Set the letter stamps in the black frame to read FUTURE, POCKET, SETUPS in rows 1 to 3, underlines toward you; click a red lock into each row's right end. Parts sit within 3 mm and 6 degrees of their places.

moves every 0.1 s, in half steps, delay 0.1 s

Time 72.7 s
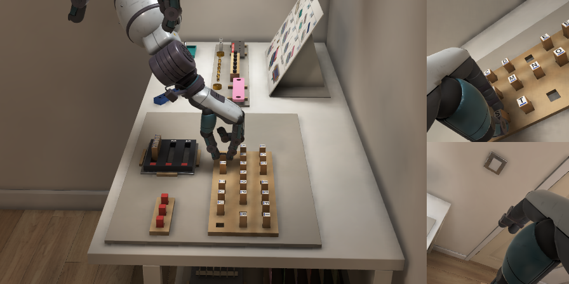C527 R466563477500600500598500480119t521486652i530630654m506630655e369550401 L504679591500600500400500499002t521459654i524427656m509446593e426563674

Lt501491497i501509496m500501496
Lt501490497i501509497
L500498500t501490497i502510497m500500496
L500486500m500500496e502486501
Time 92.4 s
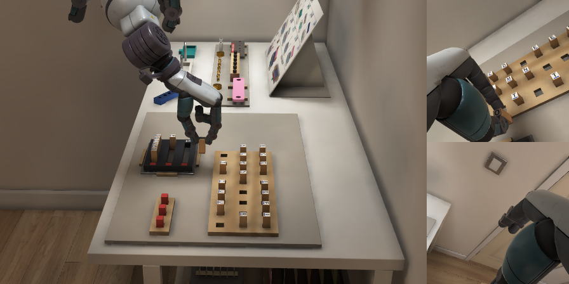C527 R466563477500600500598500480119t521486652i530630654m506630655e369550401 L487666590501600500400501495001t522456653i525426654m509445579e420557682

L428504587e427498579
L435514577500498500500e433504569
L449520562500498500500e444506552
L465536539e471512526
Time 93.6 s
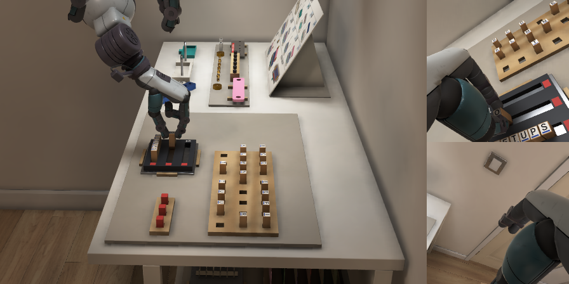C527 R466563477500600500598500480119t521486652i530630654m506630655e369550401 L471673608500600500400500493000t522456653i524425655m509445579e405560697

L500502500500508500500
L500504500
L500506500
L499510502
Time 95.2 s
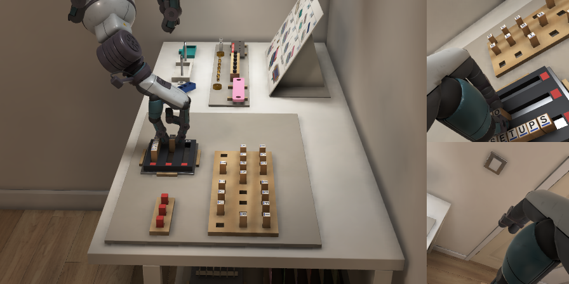C527 R466563477500600500598500480119t521486652i530630654m506630655e369550401 L471678610500600500400500497001t522457653i524425655m509445579e405562697

hold
Li500499500
Lt500501500i500499500
Lt500503500i499497500
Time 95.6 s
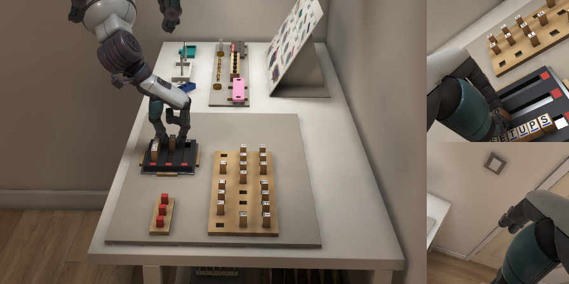C527 R466563477500600500598500480119t521486652i530630654m506630655e369550401 L472678610500600500400500497003t522458653i524423655m509445579e405562697

Lt500504500i499496500
Li500498500
hold
Lt500503500
L500500500
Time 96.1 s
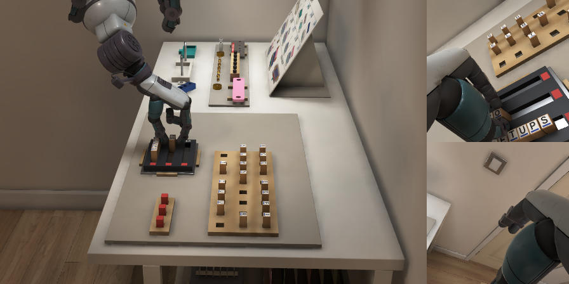C527 R466563477500600500598500480119t521486652i530630654m506630655e369550401 L472678610500600500400500497007t522460652i523421655m509445579e405562697

L503500499
L504500501t501503501
L504496501t501503501
L502480501
L503462499t500501500e493478507
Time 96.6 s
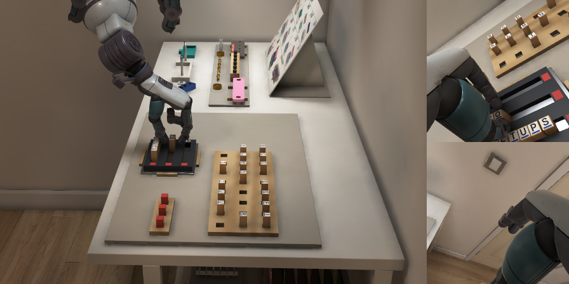C527 R466563477500600500598500480119t521486652i530630654m506630655e369550401 L472678610500600500400500497010t522463653i523421655m509445579e405561697

L518450495t499500500m500501506e501472503
L538448487m500500507
L563470477m500501509
L587488469m500500506e550490454
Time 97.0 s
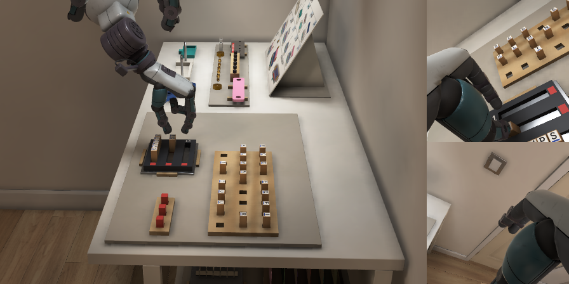C527 R466563477499600500598501480119t521486652i530630654m506630655e369551401 L477669608500600500400500497010t522463653i524421655m509445585e407557696

L601502463500502500500m500500506e561494440
L605506461m500500503e562496435
L605506461500502500500m499500503e561502433
L606502462e558502430
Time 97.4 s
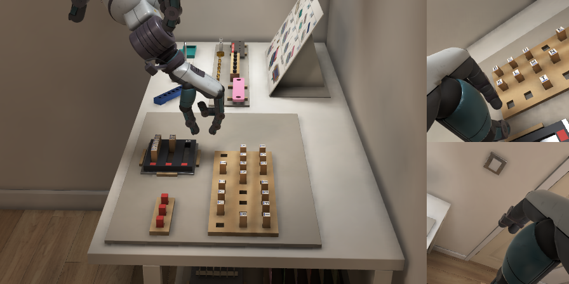C527 R466563477499600500598501480119t521486652i530630654m506630655e369550401 L497669601499600500400499498009t522463653i524421655m509446592e419556683

L606500462501502498500m500500501e555502428
L601504463501502498500e550504428
L590506466e542508432
L574510472498502499500e533512443
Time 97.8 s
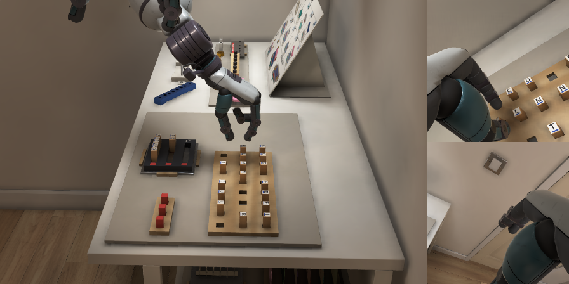C527 R466563477500600500598500480119t521486652i530630654m506630655e369550401 L516669594499600501400499499009t522463653i524421655m509446593e428556672

L550518483e523516458
L529526493
L511524498501500498500
hold
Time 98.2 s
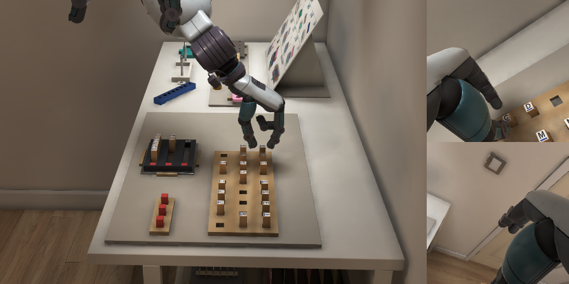C527 R466563477499600500598501480119t521486652i530630654m506630655e369550401 L527672590499600500400499500009t522463653i524421655m509446593e433559662

hold
hold
hold
L499514502
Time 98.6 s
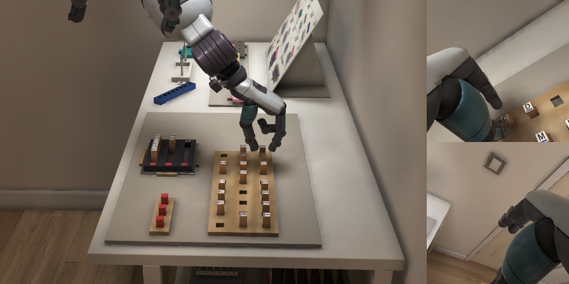C527 R466563477500600500598500480119t521486652i530630654m506630655e369550401 L528673590500600500400500500009t522463653i524421655m509446593e434560661

L499528502
L497534501
L500526500499500497500
L501512498
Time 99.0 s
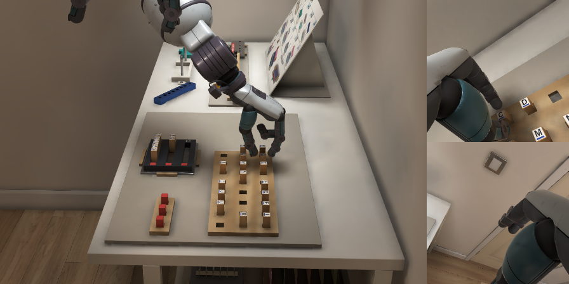C527 R466563477499600500598501480119t521486652i530630654m506630655e369550401 L528678590500600501400500500009t522463653i524421655m509446593e434562661

hold
hold
Lt500498500i500502500
Lt499495500i500505500
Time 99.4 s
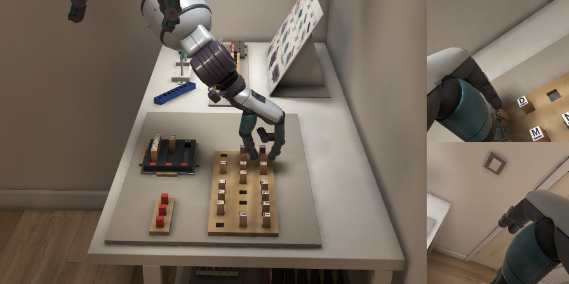C527 R466563477500600500598500480119t521486652i530630654m506630655e369550401 L528679590501600500400501500009t522463653i524421655m509446593e434564661

Li500505500
Lt500495500i501505500
Lt500495500i500506500
Lt500498499i500503499
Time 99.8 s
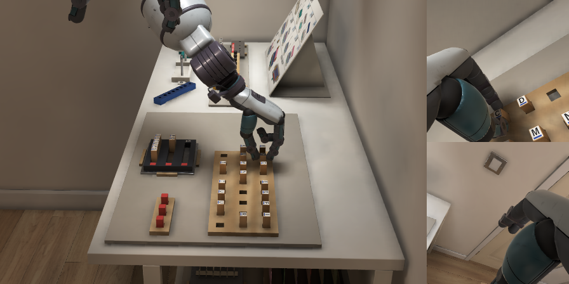C527 R466563477500600500598500480119t521486652i530630654m506630655e369550401 L528679590501600500400501500003t521459653i524425655m509446593e434564661

Lt501495498i501506498m500500498
Lt501491497i501508497m500501496
L500498500i501509497
L500486500t501490497m500500496
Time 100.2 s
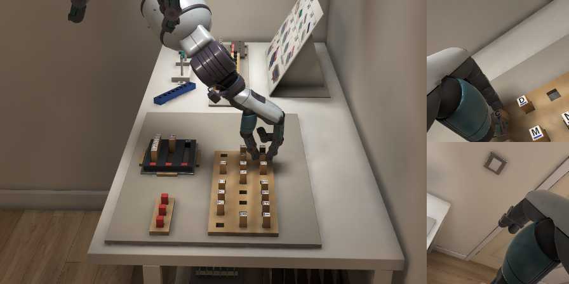C527 R466563477500600500598500480119t521486652i530630654m506630655e369550401 L528679590501600500400501500001t521458653i524427655m509446590e434564661

L499468502m500500496e500476507
L492446502m500500496e496462517
L481432504t501491498m500500496
L451446513501498503500
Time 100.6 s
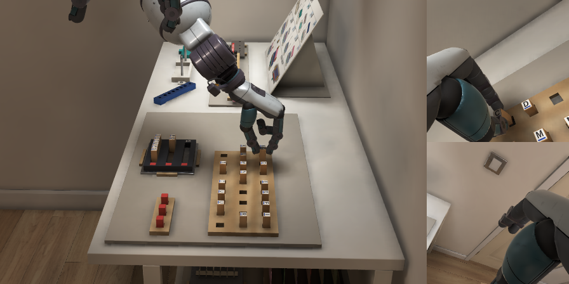C527 R466563477500600500598500480119t521486652i530630654m506630655e369550401 L527672590501600500400501500000t521457653i524427655m509446585e432558664

L422472523501496503500i501510497m500500496e466480559
L398494528e457490565
L389500530500496500500m500499497e452496569
L385500529500496500500e449498567
